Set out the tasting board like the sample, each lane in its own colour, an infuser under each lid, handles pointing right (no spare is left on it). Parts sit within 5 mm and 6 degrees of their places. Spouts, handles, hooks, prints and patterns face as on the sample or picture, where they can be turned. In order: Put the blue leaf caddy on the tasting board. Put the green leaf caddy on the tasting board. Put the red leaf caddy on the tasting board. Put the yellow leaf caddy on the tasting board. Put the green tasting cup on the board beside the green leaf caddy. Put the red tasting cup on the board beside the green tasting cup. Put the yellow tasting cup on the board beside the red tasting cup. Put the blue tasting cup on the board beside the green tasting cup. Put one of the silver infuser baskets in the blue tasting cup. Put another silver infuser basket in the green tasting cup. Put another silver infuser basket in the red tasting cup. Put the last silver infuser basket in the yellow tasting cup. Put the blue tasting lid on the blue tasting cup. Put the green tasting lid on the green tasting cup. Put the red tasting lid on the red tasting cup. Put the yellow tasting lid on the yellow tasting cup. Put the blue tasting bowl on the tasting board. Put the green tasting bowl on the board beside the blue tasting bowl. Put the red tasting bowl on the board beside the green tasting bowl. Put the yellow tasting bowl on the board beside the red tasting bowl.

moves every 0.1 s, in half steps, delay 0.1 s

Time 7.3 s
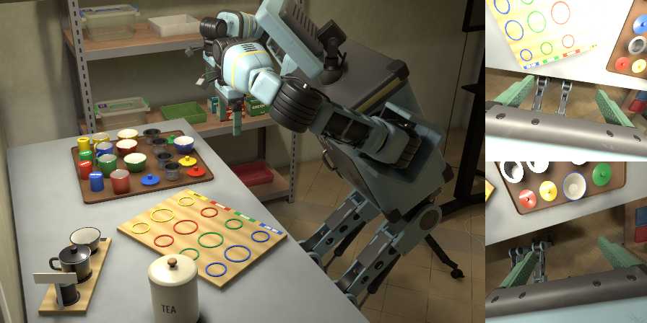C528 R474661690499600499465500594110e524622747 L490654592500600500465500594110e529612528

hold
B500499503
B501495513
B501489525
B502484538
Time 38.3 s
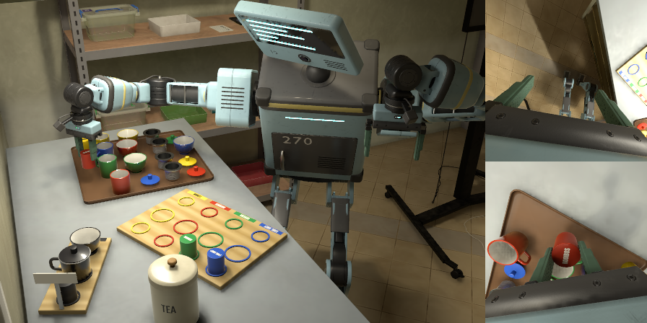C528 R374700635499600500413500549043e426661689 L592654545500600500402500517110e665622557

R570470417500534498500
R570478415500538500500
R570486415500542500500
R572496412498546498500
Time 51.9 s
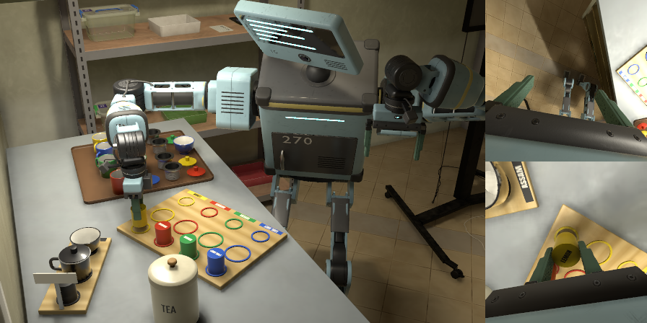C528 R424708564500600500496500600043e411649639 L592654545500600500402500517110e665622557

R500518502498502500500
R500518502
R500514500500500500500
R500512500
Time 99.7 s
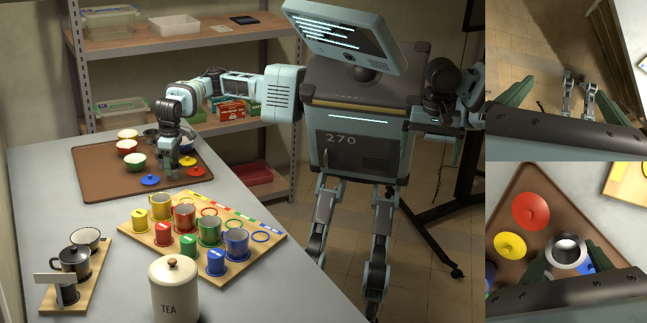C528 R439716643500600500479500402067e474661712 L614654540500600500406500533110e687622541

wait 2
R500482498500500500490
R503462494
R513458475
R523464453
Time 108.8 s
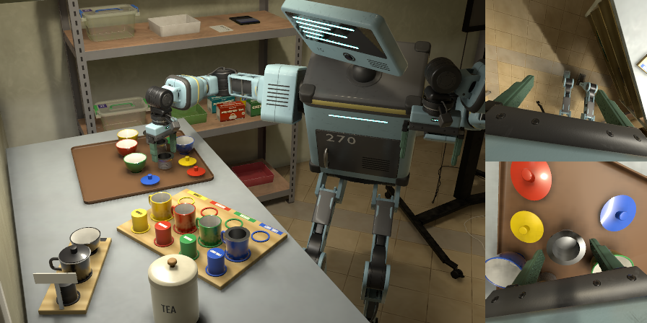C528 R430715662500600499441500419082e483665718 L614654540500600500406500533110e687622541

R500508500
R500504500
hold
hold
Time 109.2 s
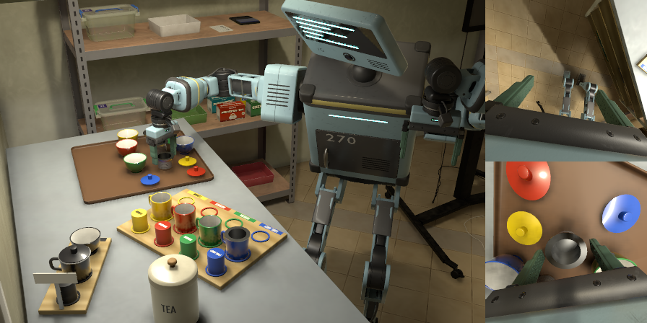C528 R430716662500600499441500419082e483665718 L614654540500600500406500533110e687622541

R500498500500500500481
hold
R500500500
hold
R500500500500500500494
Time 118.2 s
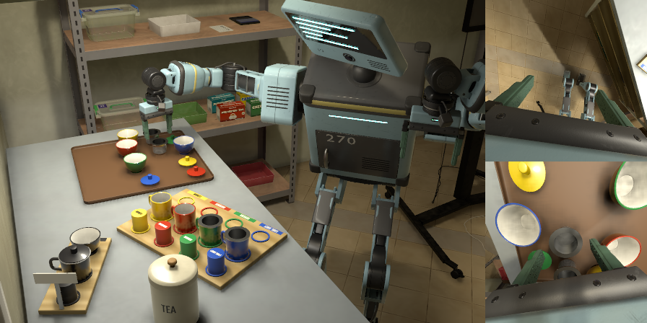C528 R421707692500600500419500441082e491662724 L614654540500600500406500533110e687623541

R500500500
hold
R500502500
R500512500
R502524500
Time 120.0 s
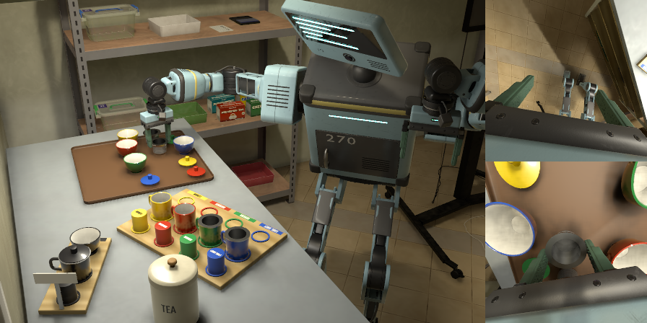C528 R421716692501600500419500442065e491665724 L614654540500600500406500533110e687623541

R500500500
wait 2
R500482500500500500490
R500464496
R505456485
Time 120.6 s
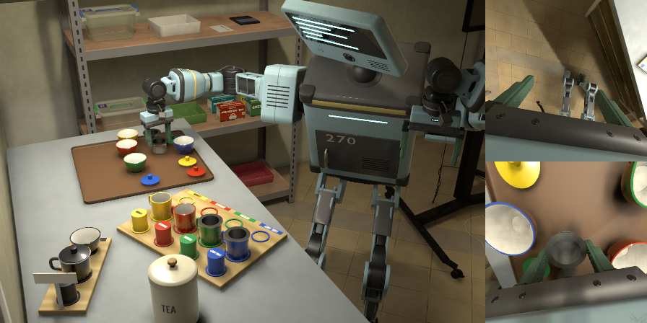C528 R421713692500600499419500442065e491664724 L614654540500600500406500533110e687623541

R509460471
R516468442
R526476415
R530482398e470494481
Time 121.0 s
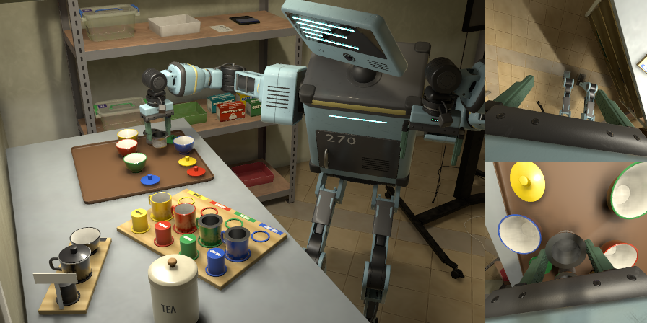C528 R424705683500600500419500442065e488663722 L614654540500600500406500533110e687623541

R530484396e464488478
R530484396
R532484396
R529482394
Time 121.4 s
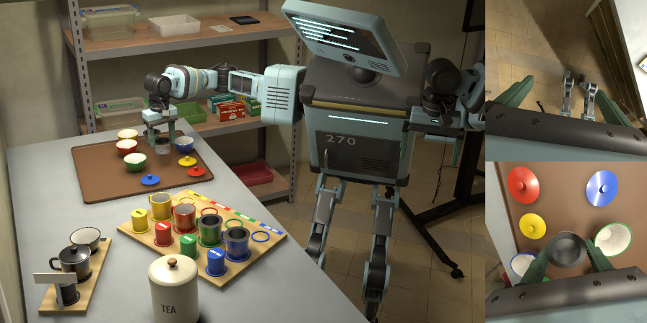C528 R430701661500600500419500442065e479661716 L614654540500600500406500533110e687623541

R530484396
R530482396
R532482396
R532484396
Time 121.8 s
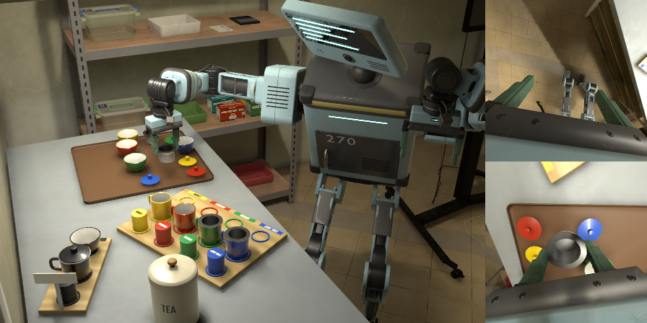C528 R436697638500600500419500442065e467659704 L614654540500600500406500533110e687623541

R530484396e449476429
R530482396e450470421
R530482396
R530486396
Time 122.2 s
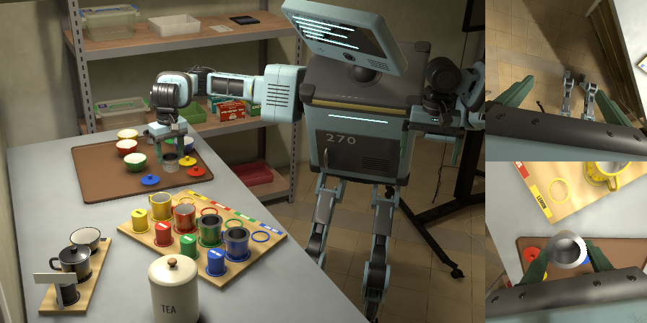C528 R443694615500600500419500442065e456653687 L614654540500600500406500533110e687622541

R530484396
R530486396
R530490396
R530494396
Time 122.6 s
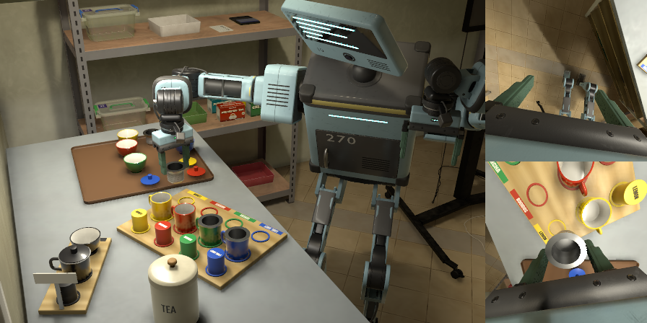C528 R450690590500600500419500442065e450647666 L614654540500600500406500533110e687622541

R530498396
R528502403e498486404
R524508415e503492415
R516514444e504498443
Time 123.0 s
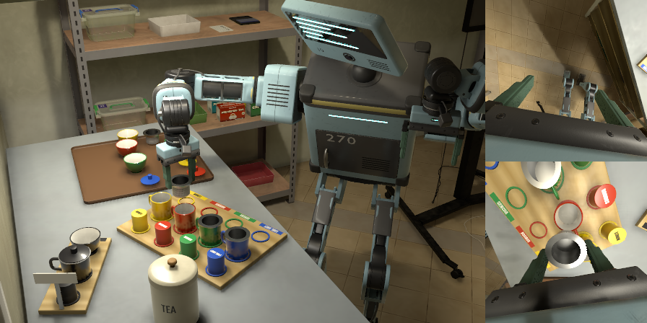C528 R455690571500600500419500442065e449644645 L614654540500600500406500533110e687622541

R509514469e503500472
R503510490e501502490
Re500502498
hold
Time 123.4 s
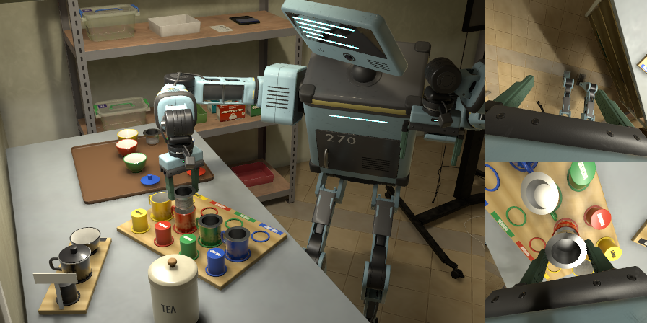C528 R457692565500600500419500442065e449644641 L614654540500600500406500533110e687622541

hold
R500520502
R500540504
R500552504e498504502
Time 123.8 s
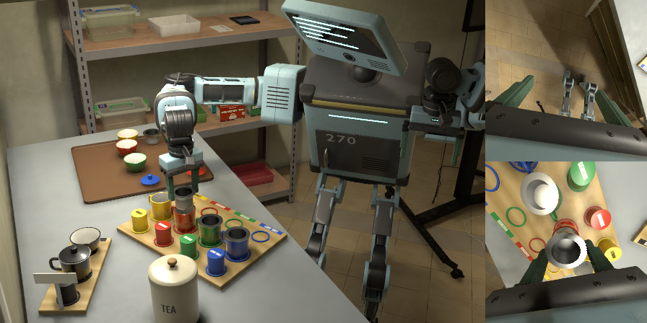C528 R457697565500600500419500442065e449645642 L614654540500600500406500533110e687622541

R500550502
R500540500
R500528500
R500516500
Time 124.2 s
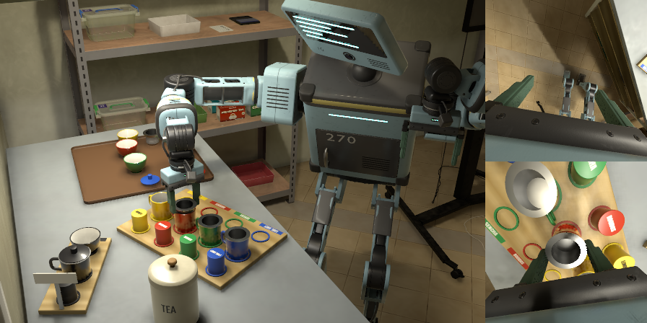C528 R457705565500600500419500442065e449646642 L614654540500600500406500533110e687622541

R500508500
R500504500
hold
hold
R500502500502500500511
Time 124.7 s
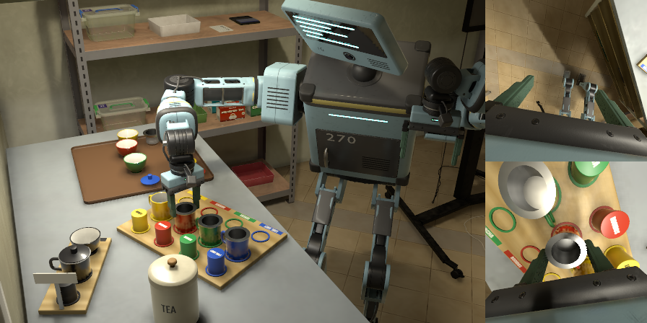C528 R457707565500600500419500442065e449646642 L614654540500600500406500533110e687622541

hold
hold
hold
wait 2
R500480500
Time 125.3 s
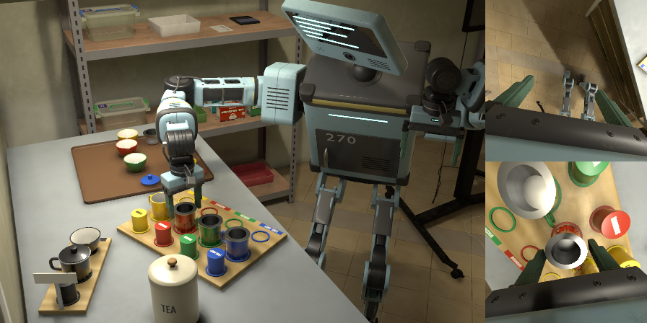C528 R457707565500600501419500442076e449646641 L614654540500600500406500533110e687622541

R498460502
R493446515
R489446533
R480460562500504500500
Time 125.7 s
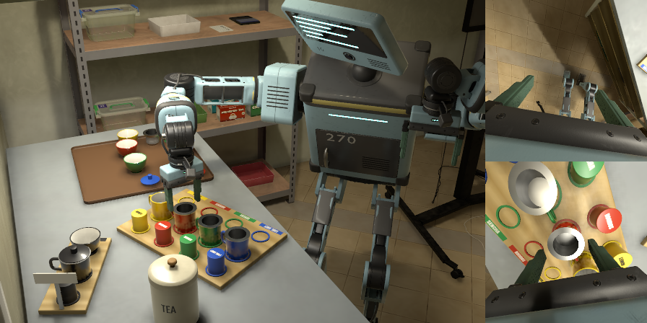C528 R456698567500600500419500442076e449644645 L614654540500600500406500533110e687622541

R473482587500510500505
R468498600500514500500
R468506602500518500500
R468508602500520500500
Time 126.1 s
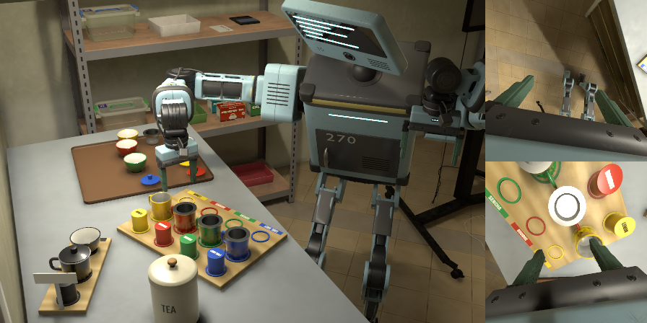C528 R450695586500600500414500449081e450647666 L614654540500600500406500533110e687622541

R468508602502522500500
R468510600502522500500
R468510602500524500500
R466508602500524500500e539526585
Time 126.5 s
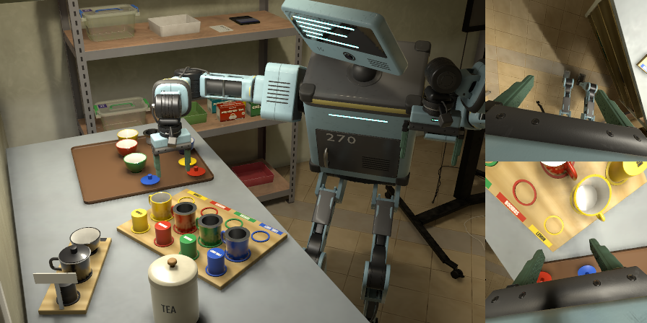C528 R443697608500600500407500463081e456655686 L614654540500600500406500533110e687622541

R468508600502524500500
R468508600502526502500
R468506600500528502500
R468508602500528500500
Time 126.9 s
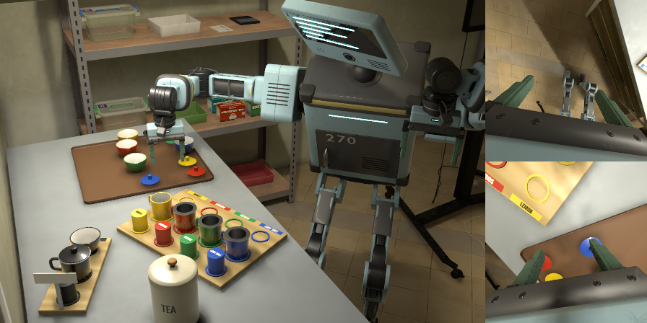C528 R437699630500600500402500482081e466660702 L614654540500600500406500533110e687622541

R466508602502526500500e550512557
R466508600502526500500
R466508600500526502500
R468510602500526502500
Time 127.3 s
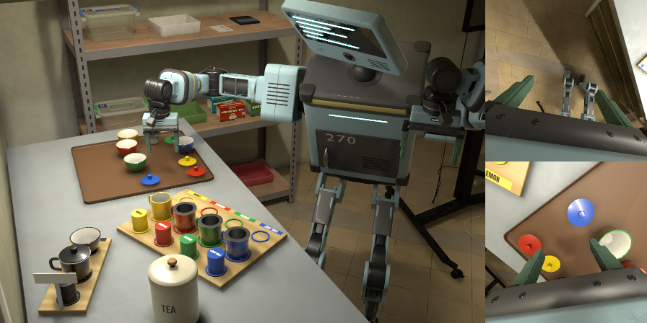C528 R430701653500600500400500502081e477663713 L614654540500600500406500533110e687622541

R468510602500526500500
R466508602502524500500
R468508600502522500500
R468508602502522502500e526496519
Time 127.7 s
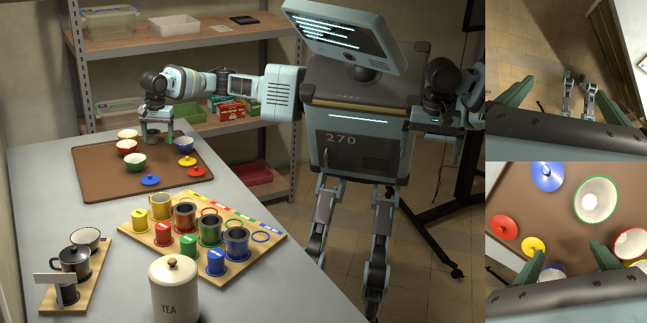C528 R423703675500600500402500521081e485665719 L614654540500600500406500533110e687622541

R468508602500522502500e520490516
R466508602500520500500
R466508600500518500500
R469510592502514502500
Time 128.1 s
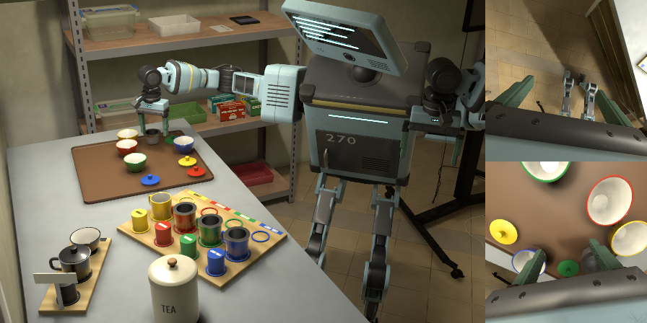C528 R416705697501600499407501536081e488663722 L614654540500600500406500533110e687622541

R474510579502508502500
R482508556
R490506535500502500500
R493502515
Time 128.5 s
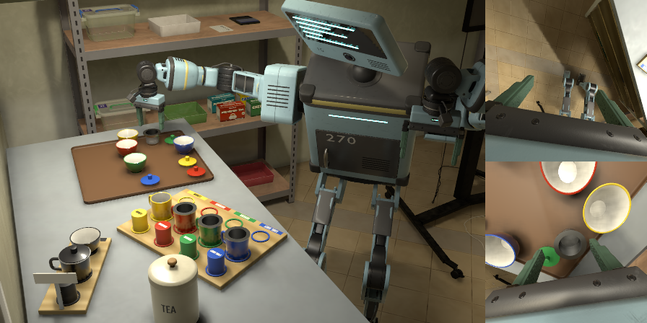C528 R412707712500600500409500541081e487662722 L614654540500600500406500533110e687622541

hold
hold
hold
hold
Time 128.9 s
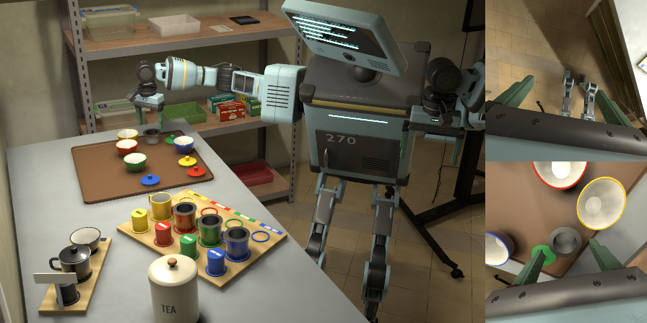C528 R411707713500600500409500541081e487662721 L614654540500600500406500533110e687622541

R502514500
R504526500498500500500
R504534500
R502536500
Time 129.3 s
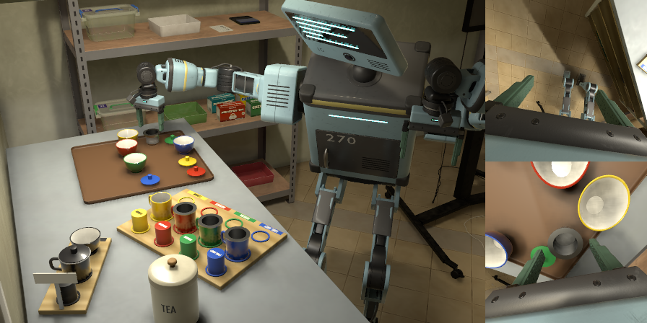C528 R412711713500600499409501541081e488664722 L614654540500600500406500533110e687622541

R500530500
R500518500
R500508502
hold
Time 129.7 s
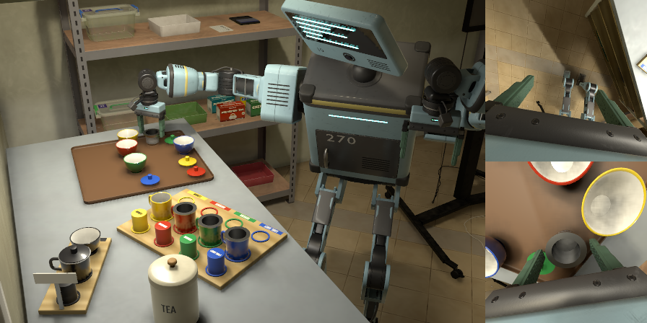C528 R412716713500600499409501541081e488666721 L614654540500600500406500533110e687622541

R500500500
hold
R500500500500498500481
hold
R500500500500500500500
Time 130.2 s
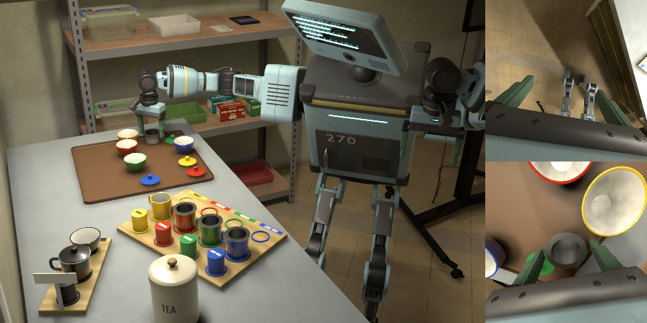C528 R412716713500600499409501540081e488666721 L614654540500600500406500533110e687622541

hold
hold
hold
hold
hold
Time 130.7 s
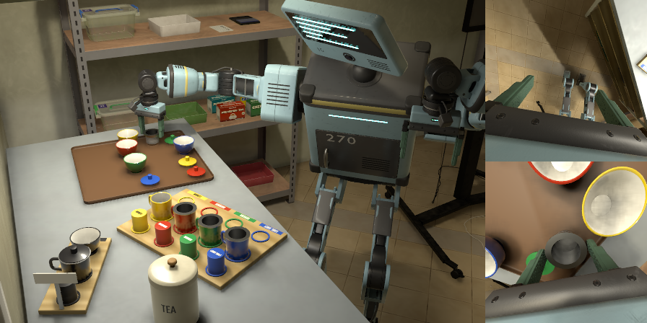C528 R412716713500600499409501541067e488666721 L614654540500600500406500533110e687622541

hold
R500500500500500500493
hold
R500500500500500500504
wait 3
R500480498500500500490
R501462494
R504454479
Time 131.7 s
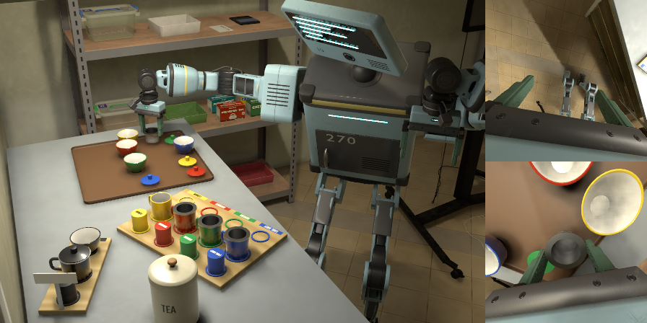C528 R412711712500600499409500541067e488665722 L614654540500600500406500533110e687622541

R510456459
R515464430500498500500
R519472408500494500500
R522476395500492500500
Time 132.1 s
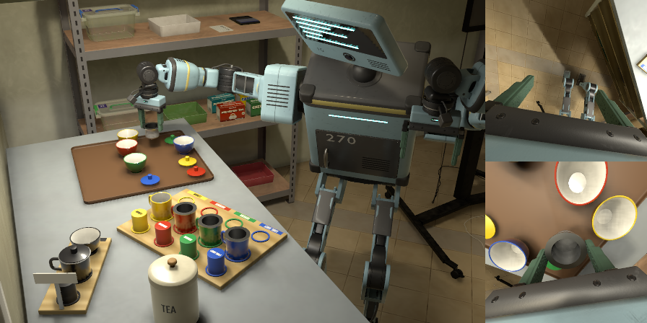C528 R415703696500600499408500538067e487664721 L614654540500600500406500533110e687622541

R521476393500490498500
R521478393500490498500
R522480395498490500500e470474483
R524482395498488500500e468462481
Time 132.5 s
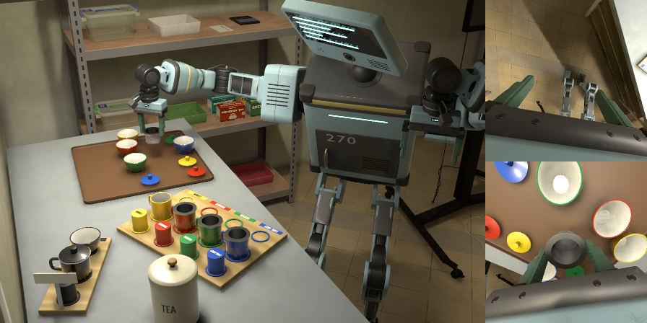C528 R419699676500600500405500532067e482661718 L614654540500600500406500533110e687623541

R523484393500488498500
R521486391500488498500
R521490393500488500500
R523488393498488500500
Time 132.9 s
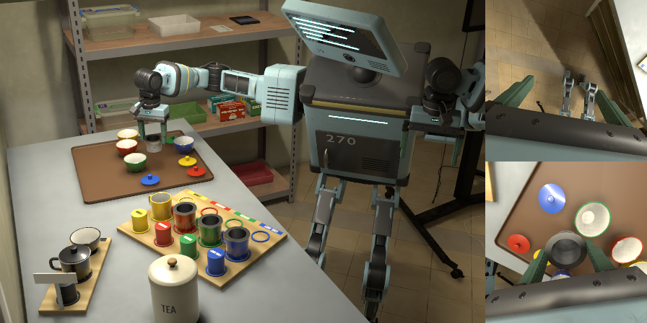C528 R424696653500600500403500523067e472658710 L614654540500600500406500533110e687623541

R523488393498488500500
R521490393500486500500e452482441
R521492393500486500500e453482432
R521490393500488500500
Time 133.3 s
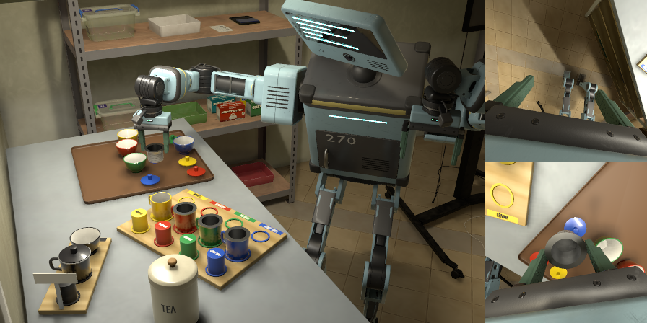C528 R428693629500600500401500514067e462655697 L614654540500600500406500533110e687622541

R521490393500488500500
R523490393500488498500
R523490393498490498500
R521490393498492500500
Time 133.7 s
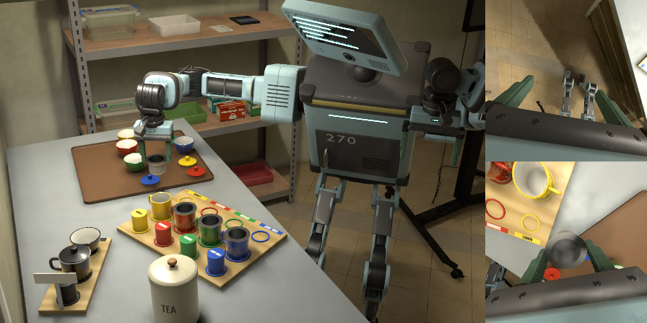C528 R433691606500600500400500506067e453651679 L614654540500600500406500533110e687622541

R521494393500492500500
R520500401500492500500
R517506414
R512512440
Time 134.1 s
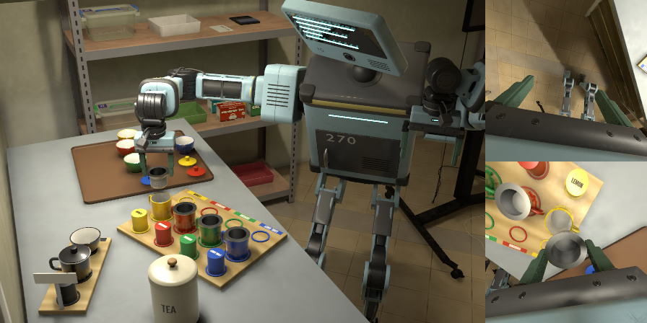C528 R437690585500600501400500501067e449646660 L614654540500600500406500533110e687622541

R507516469
R503512490
hold
hold
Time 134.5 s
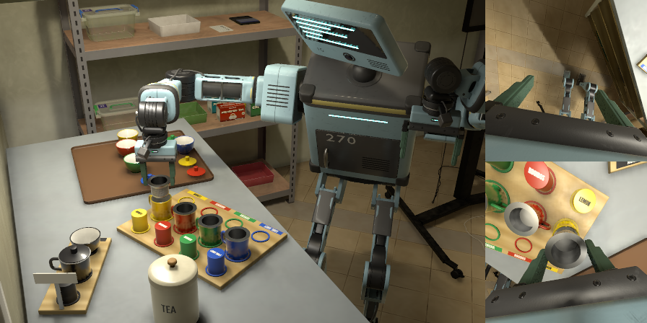C528 R438693580500600500400500501067e449646656 L614654540500600500406500533110e687622541

hold
R500518502
R500540502500498502500
R500552502
R500552502
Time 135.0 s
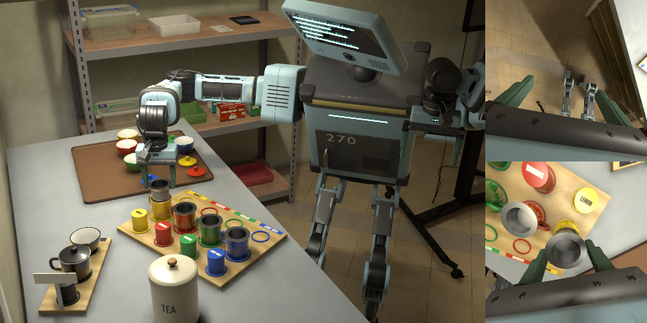C528 R438698581499600500400499500067e449647657 L614654540500600500406500533110e687622541

R500540502
R500526500
R500516500
R500510500
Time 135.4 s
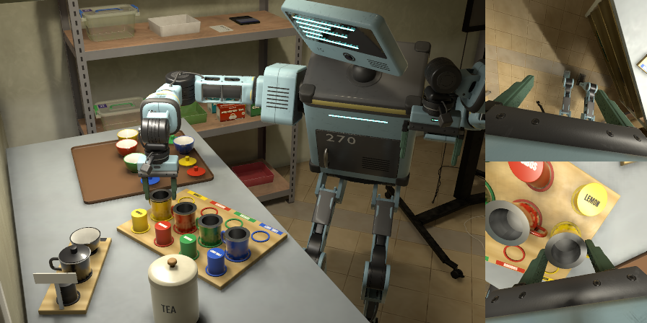C528 R438706581499600500400499500067e449648657 L614654540500600500406500533110e687622541

hold
hold
R500500500500500500511
hold
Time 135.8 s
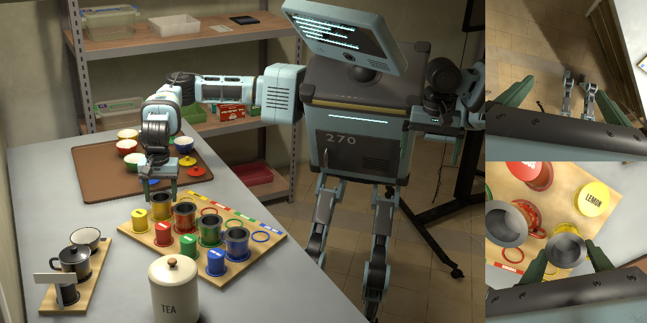C528 R438707581499600500400499500067e449648657 L614654540500600500406500533110e687622541

hold
hold
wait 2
R500482500
R498462502
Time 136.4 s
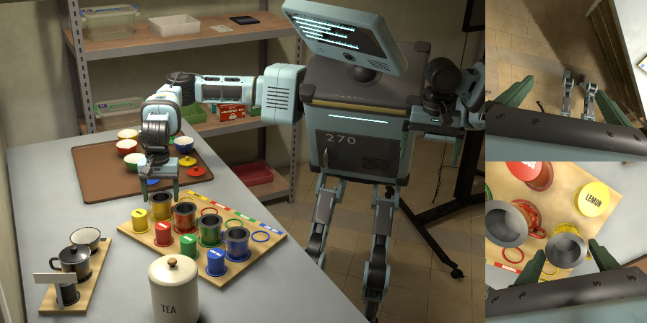C528 R438707581499600500400499500078e449648657 L614654540500600500406500533110e687622541

R495448513
R491450529
R482474556
R474504579500500500460
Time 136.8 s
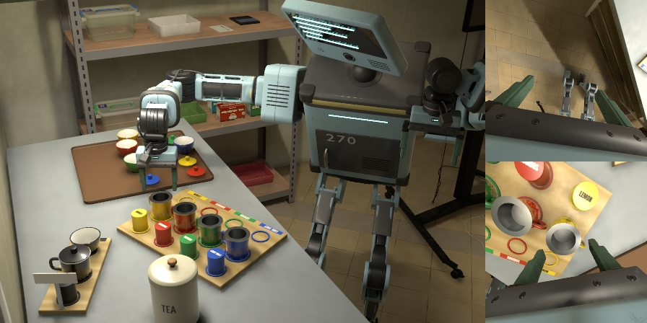C528 R437696585499600500400499500078e449647663 L614654540500600500406500533110e687622541

R469522594500500500460
R468528598500500500460
R469530596500500500473
R469530596e526516576
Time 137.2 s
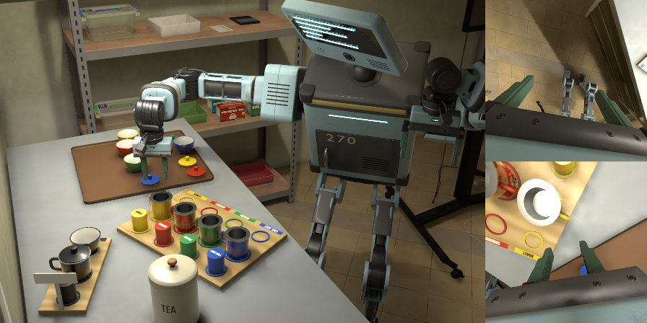C528 R430701605499600500400499500033e454653681 L614654540500600500406500533110e687622541

R468530596e531514569
R468530596e533514565
R471526587
R476524577
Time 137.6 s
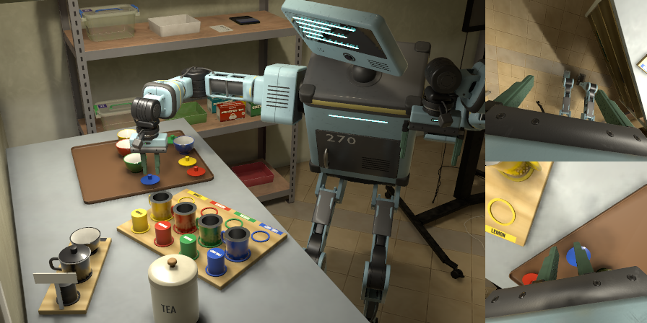C528 R423708626499600500400499500028e461656696 L614654540500600500406500533110e687622541

R481516554
R489510533
R495506515
hold
